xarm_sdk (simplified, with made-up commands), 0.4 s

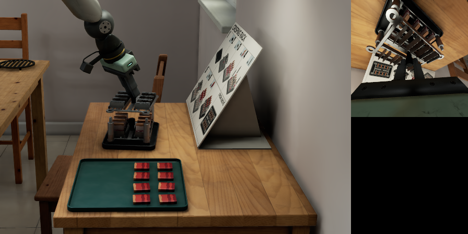R 568 159 142, 37 29 -88, -61 79 0, 17. Base. Camera 600 -1338 564, 6 95 -31, 100 -5 2
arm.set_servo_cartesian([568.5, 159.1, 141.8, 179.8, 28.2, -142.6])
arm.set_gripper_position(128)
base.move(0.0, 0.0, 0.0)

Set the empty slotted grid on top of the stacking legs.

arm.set_servo_cartesian([565.9, 162.0, 137.8, 179.8, 28.2, -140.2])
arm.set_gripper_position(0)
base.move(0.2, 0.0, 0.0)
